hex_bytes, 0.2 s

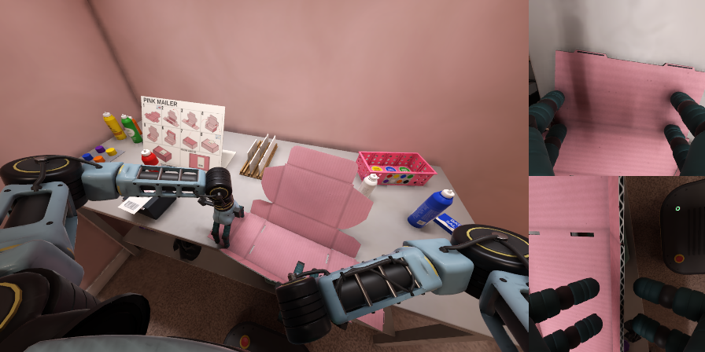R 88 536 111, 14 95 28, -43 31 -85, 25, tips 18 -21 109, 19 21 109, -19 21 109, -19 -21 109. L -119 557 311, 0 100 0, 33 0 95, 100, tips 19 59 131, 19 -58 132, -19 -60 131, -19 58 131. Base. Head 17 45. Camera 572, 0 70 71, 100 0 0

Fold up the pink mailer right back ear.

800800800800800800C4E80080080080080080080080080080080080080080080080080080017C800800800800800800800800800800800800800800800800800
